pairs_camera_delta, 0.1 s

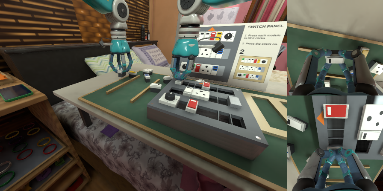R 137 -69 383, 0 86 51, -97 13 -21, 0, tips 0 -6 120, 6 0 121, 0 7 121, -6 0 120. L -101 -118 477, -1 87 50, -43 -46 78, 29, tips 0 21 122, 21 0 122, 0 -22 122, -22 0 122. Camera 208, 0 -87 -50

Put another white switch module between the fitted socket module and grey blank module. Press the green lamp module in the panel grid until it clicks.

R: position x=+1 y=-6 z=-5 rotation rx=-0.8 ry=-0.1 rz=+0.1 grip=+4 thumb thumb_x=+0 thumb_y=-10 thumb_z=+2 index index_x=+5 index_y=+0 index_z=-1 middle middle_x=+0 middle_y=+6 middle_z=-1 ring ring_x=-6 ring_y=+0 ring_z=+0 | L: position x=+15 y=-15 z=-18 rotation rx=-0.6 ry=+9.9 rz=+5.6 grip=-15 thumb thumb_x=+0 thumb_y=-10 thumb_z=-4 index index_x=-14 index_y=+0 index_z=-6 middle middle_x=+0 middle_y=+15 middle_z=-6 ring ring_x=+15 ring_y=+0 ring_z=-6
